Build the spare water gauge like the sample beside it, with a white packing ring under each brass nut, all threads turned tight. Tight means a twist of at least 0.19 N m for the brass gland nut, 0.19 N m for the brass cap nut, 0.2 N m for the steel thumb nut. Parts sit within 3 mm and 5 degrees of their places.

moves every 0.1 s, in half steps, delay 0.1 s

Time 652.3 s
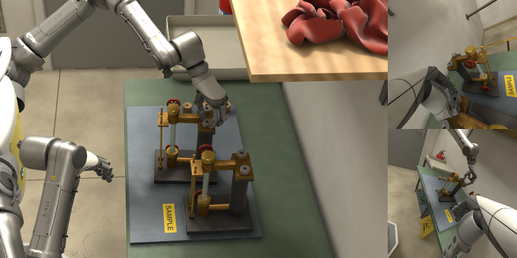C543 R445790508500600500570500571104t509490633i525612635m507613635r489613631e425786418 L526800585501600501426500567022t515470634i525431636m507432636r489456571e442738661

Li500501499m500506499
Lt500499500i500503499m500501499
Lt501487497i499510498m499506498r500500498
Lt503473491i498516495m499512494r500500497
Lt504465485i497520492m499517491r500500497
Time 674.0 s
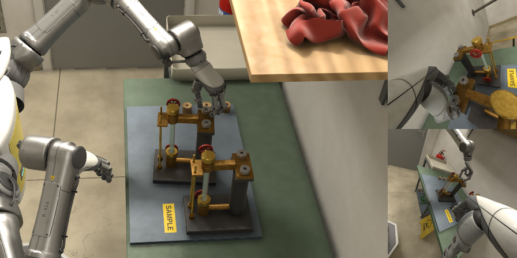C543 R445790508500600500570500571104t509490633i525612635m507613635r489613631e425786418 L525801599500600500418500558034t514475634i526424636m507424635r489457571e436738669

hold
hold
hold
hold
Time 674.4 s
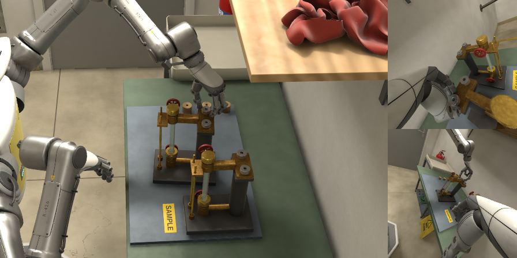C543 R445790508500600500570500571104t509490633i525612635m507613635r489613631e425786418 L525801599500600500416500554034t514474634i526424636m507424635r489457571e435736668

Lt500497500i500504500m500503500
L498500504t501496500i500506500m500505500
Lt501496500i500506500m500505500
Lt501496500i500506500m500505500
Lt500501500i500506500m500505500
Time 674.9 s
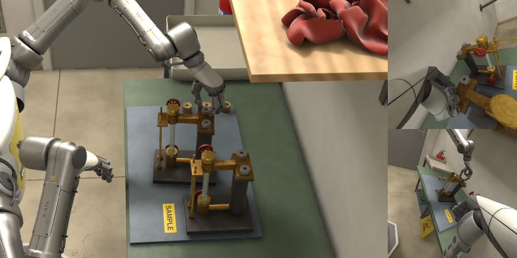C543 R445790508500600500570500571104t509490633i525612635m507613635r489613631e425786418 L525801599500600500416500554025t515471634i526430636m507429635r489457571e435736668

Li500506500m500505500
Li500501500m500505500
Lt501486497i499507497m499505497r500500499
Lt503472492i498513495m499511495r500500497
Lt503468489i497516494m499513493
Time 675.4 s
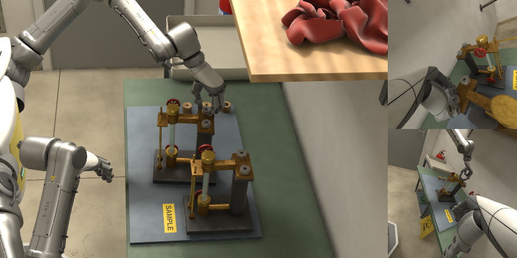C543 R445790508500600500570500571104t509490633i525612635m507613635r489613631e425786418 L526801599500600500416500554021t515471634i526434636m507434636r489457571e436736668

Lt502475491i497513495m500510495r500500497
Lt502475491i497515495m500512495r500500497
L498496501502512499500t502474491r500500497
L496496500502534499500t502473491i498516495r500499497
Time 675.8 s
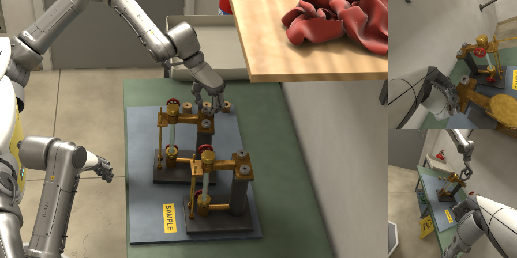C543 R445790508500600500570500571104t509490633i525612635m507613635r489613631e425786418 L525801599500600500416500554018t515469634i526434635m507434635r489457567e435736668

L496498500500556500500t503470489i497518494m499513494r500499497
L494498501498572501500t503467486i496519492m499515492r500499497
L493498500500582500500t503466485i496519492m499515492r500499497e550574499
L493498500500586500500t503466486
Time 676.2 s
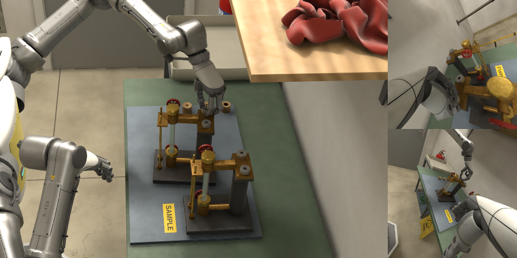C543 R445790508500600500570500571104t509490633i525612635m507613635r489613631e425786418 L525801599501600501442500581017t516468634i527434636m506435635r489456563e441747672

L491498501500578500500t503467486i496520492m500515493r500499498
L492498502500568500500t503467486r500498499e546542455
L494498501501548502500t502467486m501517492e534522455
L496498500501522502500t502468486
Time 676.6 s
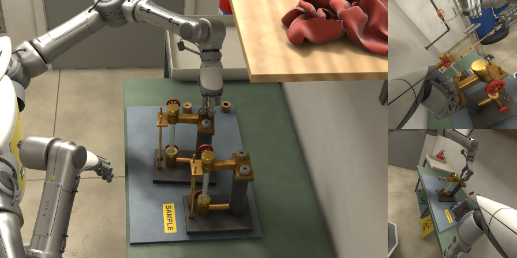C543 R445790508500600500570500571104t509490633i525612635m507613635r489613631e425786418 L525801599501600500495500600016t516467633i526435635m504434635r489454560e450759668

L498498501t502467486i497516493
L499498503502502499500t502467486
Lt502467486m501519491
Lt501467486
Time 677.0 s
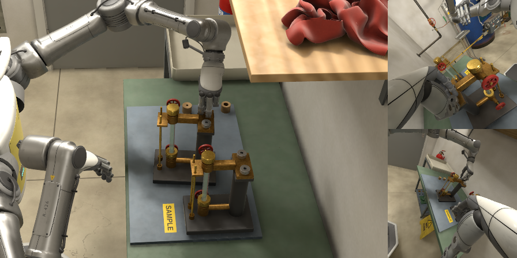C543 R444790508500600500570500571104t509490633i525612635m507613635r489613631e425786418 L524801599500600500504500600016t516467634i525437635m504433635r489453560e452760665

L503498501t500483494i499508497m501510496
L505498501t500499500i501500500m499500500
L507498500t500500499i500499500m500499500
Lt500500499
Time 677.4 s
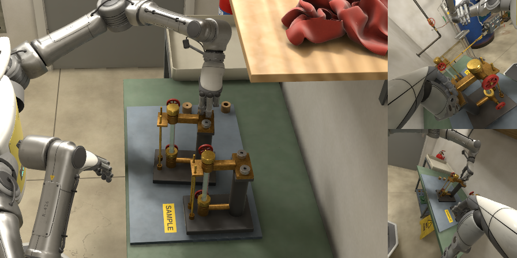C543 R444790508500600500570500571104t509490633i525612635m507613635r489613631e425786418 L524801599500600500505500600019t515469634i526435635m504432635r489453560e453760664

L503496501t500499500i499500500m500499500
L499494503t500499500m500498500
L499494503t500503500i499497499m500495500
Lt499506500i499491499m501493500r500502505
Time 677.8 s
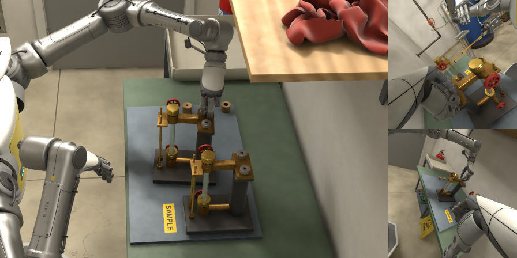C543 R445790508500600500570500571104t509490633i525612635m507613635r489613631e425786418 L525801599500600500505500600022t515471634i525433636m504431635r489453560e453760664

Li500490499
Lt500502500m502497500r500501506
L497498502t500499500i501498500r500501506
L497496502500488500500r500501505
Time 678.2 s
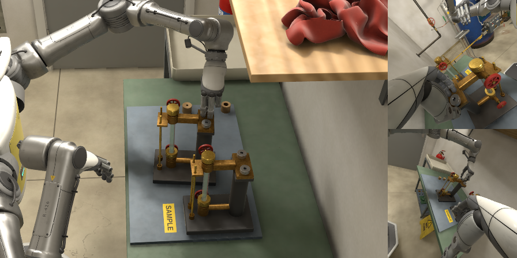C543 R445790508500600500570500571104t509490633i525612635m507613635r489613631e425786418 L525800599501600500505500600036t514476634i525423635m506425635r489455565e453760663

L497496502500466500500i500502501r500501504
L497496502500444500500
L496498505499426498500e455452538
L498500504499418498500
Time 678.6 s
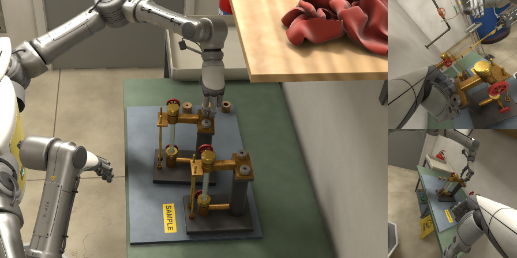C543 R445790508500600500570500571104t509490633i525612635m507613635r489613631e425786418 L526800599500600501481499598034t514474634i525424636m507424635r489456571e449757668

L497498502499416498500
L496500500499422498500e457426490
L496504500498434497500
L498504501498456497500
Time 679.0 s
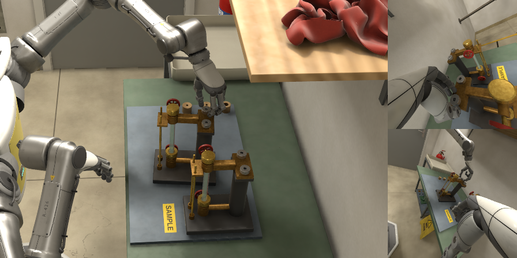C543 R444790508500600500570500571104t509490633i525612635m507613635r489613631e425786418 L525800599500600501429499570034t514474634i525425636m507424635r489456571e438742670

L498502504499480498500
hold
hold
L498498501
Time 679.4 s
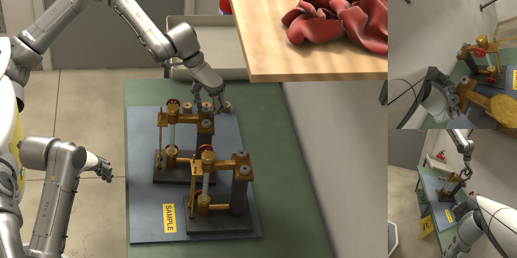C543 R445790508500600500570500571104t509490633i525612635m507613635r489613631e425786418 L525801599501600500416501554034t514474634i525425636m507424635r489456571e435736668

Lt500498501i500505500m500504500e502496492
L497498502t501496501i500506500m500505500
L498496504t501496500i500506500m500505500
Lt501494500i500506500m500505500
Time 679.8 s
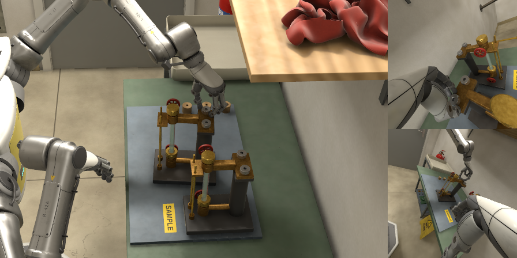C543 R445790508500600500570500571104t509490633i525612635m507613635r489613631e425786418 L525801599501600500416501554029t515473635i525429636m507427635r489456571e435735668

Lt501494500i500506500m500505500
Lt500500499i500502500m500505500
Lt500501499i500501499m500505500
Lt501491498i499507498m500503499
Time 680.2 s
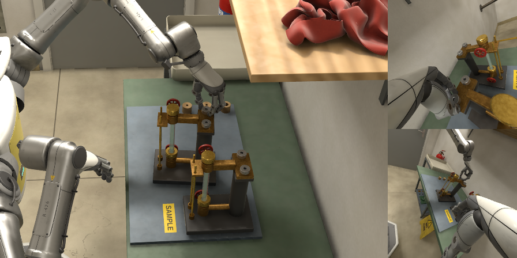C543 R445790508500600500570500571104t509490633i525612635m507613635r489613631e425786418 L526801599501600500416501554022t515471635i526432636m507433636r489456571e435735668

Lt503476494i498513496m500508496r500500498
Lt503469490i498516495m499511494r500500497
Lt503471490r500500497
Lt503472491r500500497
L497498499500514500500t503473491r500500497
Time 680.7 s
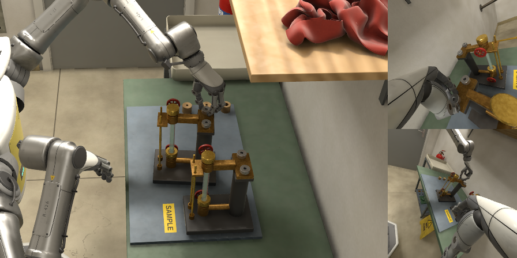C543 R445790508500600500570500571104t509490633i525612635m507613635r489613631e425786418 L525801599501600500416501554017t516468634i527434636m506435635r489456569e435735668

L496498500500542500500t503473490r500500497
L496500500500570500500t503471489i496516494m500511494r500499497
L494500501501590502500t504468487i496518493m500513494r500499497
L493498500501594502500t504465485i495521492m500514493r500499497e559582487
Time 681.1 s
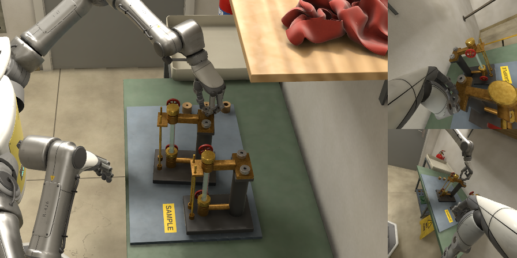C543 R445790508500600500570500571104t509490633i525612635m507613635r489613631e425786418 L525801599501600501435500576017t516468634i527433636m506435635r489456565e439744672

L489498497498584501500t504465485i495524491r500499497
L486498496498560501500t504465485i495525490
Lt503466485i496527489m501510495r500499498
L483498498501508502500t503466485m501508496r500499499
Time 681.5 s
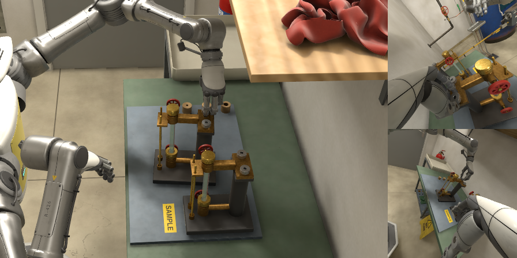C543 R445790508500600500570500571104t509490633i525612635m507613635r489613631e425786418 L526801600501600499487501599014t516465634i526431637m505440633r489454561e449758669

Lt504465484i495523491m501510494
Lt504465484
L485498497t502482494i498512496m500505497
L486498496t500501500i501501500m500501500
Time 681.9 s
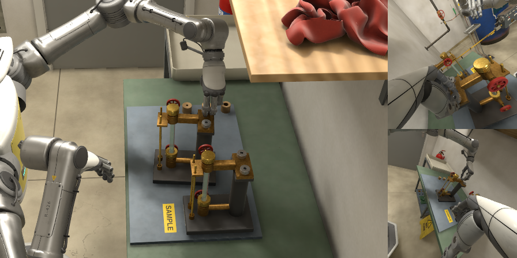C543 R445790508500600500570500571104t509490633i525612635m507613635r489613631e425786418 L526801600501600499490501599013t516465634i526430637m505440633r489453560e450758668

L489498497503502501500i501500500m500499500
Lt500501500
L490496499i500500499m500498500
L490494499t500501500i500499500
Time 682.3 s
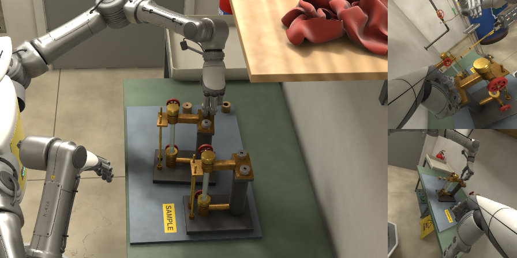C543 R445790508500600500570500571104t509490633i525612635m507613635r489613631e425786418 L526801600501600500490500600017t516467634i527429637m505440634r489453560e450758667

L489492497t499504499i500495499m500493500r500501501
Lt499508500i499493499m501485501r500502505
Lt499509500i499495499m501484501r500503507
Lt499506500i499499500m502489501r500502507
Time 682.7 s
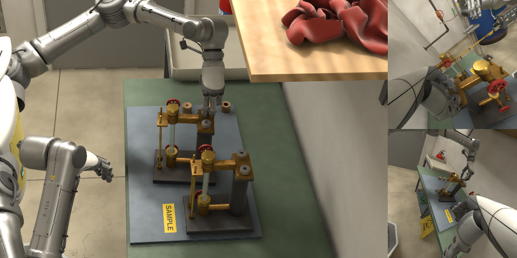C543 R444790508500600500570500571104t509490633i525612635m507613635r489613631e425786418 L525800599501600500491500600027t515472634i527425636m505432634r489455562e450758667

Lt500501500i499501500m501498501r500501506
Lt500498500m501502500
Lt500501500i500497499m500499500
Lt499505500i500494500m500494500r500500501
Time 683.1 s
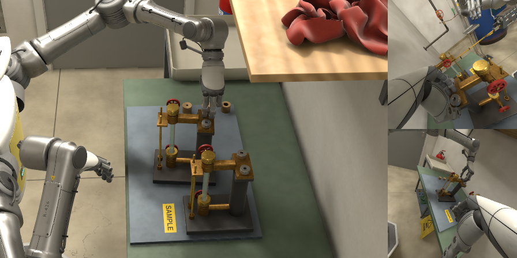C543 R445790508500600500570500571104t509490633i525612635m507613635r489613631e425786418 L526800599501600500491500600036t514476634i526424636m506423635r489457570e451758667

Lt499509500i500491500m500491500
L498498504t498510500i500490500m500489500
Lt498511500i500489500m500489500
Li500492500m500492500
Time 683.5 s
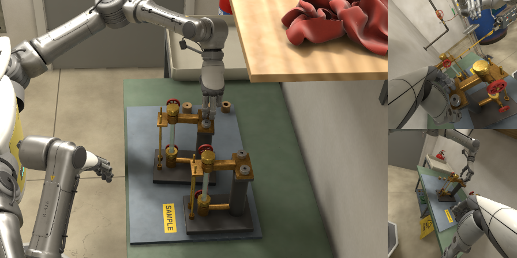C543 R445790508500600500570500571104t509490633i525612635m507613635r489613631e425786418 L525800599501600500491500600053t513484634i526415635m507414635r489457571e451758667

Lt499505500i500495500
Li500495500
Li500495500
Li500494500
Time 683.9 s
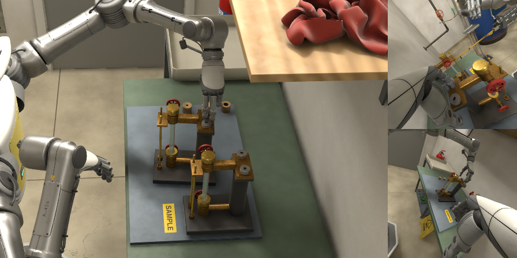C543 R445790508500600500570500571104t509490633i525612635m507613635r489613631e425786418 L525800600501600501491500600068t512492634i526410636m507407635r489457571e451758667

L497496499
L497488499i500493500e501492490
L496474498
L497456499i500493499
L495444507500496500500i500495499
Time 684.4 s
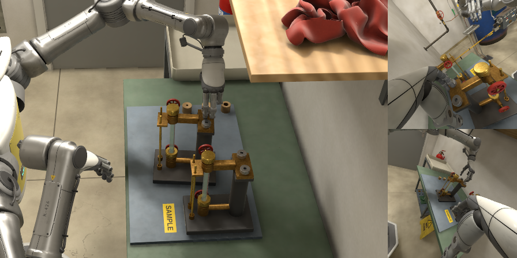C543 R445790508500600500570500571104t509490633i525612635m507613635r489613631e425786418 L525796599501600500491500600070t512492634i526404636m507407635r489457571e450756666

L488444535500484500500i500502500
L482450566500470500500i500504500e458470543
L478460586499462498500e443470561
L476470595499458498500i500502500e437476564
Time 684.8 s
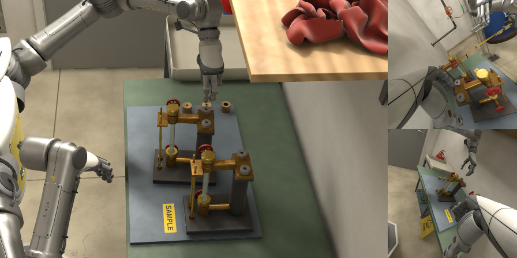C543 R445790508500600500570500571104t509490633i525612635m507613635r489613631e425786418 L523785608501600501475500597070t512492634i526405635m507407635r489457571e445751670

L479478588500460500500e440482555
L481480575498464501500e450486545
L485486555500474500500
L490490535500482500500
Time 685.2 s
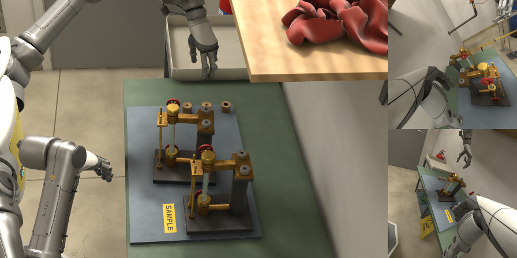C543 R445790508500600500570500571104t509490633i525612635m507613635r489613631e425786418 L519781626501600500449501586069t512492634i526406635m507407635r489457571e431746683

L494494517
hold
hold
L498498501
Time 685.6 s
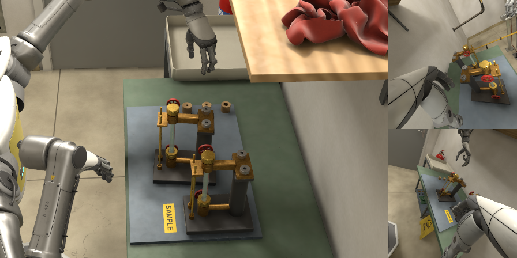C543 R445790508500600500570500571104t509490633i525612635m507613635r489613631e425786418 L518780629501600500444501583069t512492634i526406635m507407635r489457571e427745686

hold
hold
hold
hold
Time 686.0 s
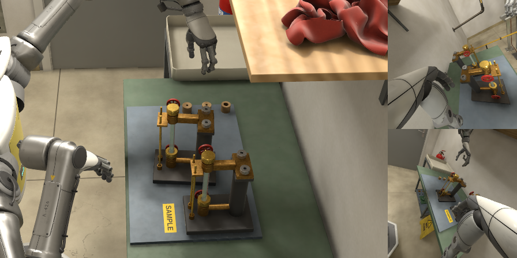C543 R445790508500600500570500571104t509490633i525612635m507613635r489613631e425786418 L518780629501600500444500583069t512492634i526406635m507407635r489457571e427745686

hold
hold
hold
hold
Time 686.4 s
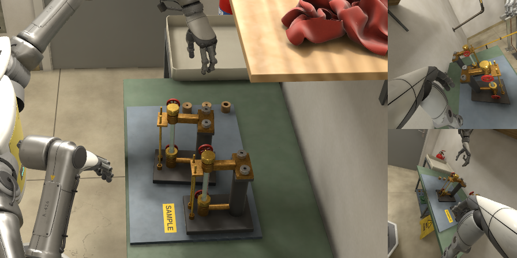C543 R445790508500600500570500571104t509490633i525612635m507613635r489613631e425786418 L518780629501600500444500583069t512492634i526406635m507407635r489457571e427745686

done
